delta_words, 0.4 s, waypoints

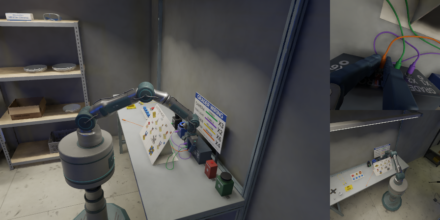R 208 904 1251, -2 99 11, -31 -11 94, 11. Base. Camera 957, 1 43 90, 100 -3 0

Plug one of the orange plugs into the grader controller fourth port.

R left 1 near 1 tipaway 0 close 11 B500500500
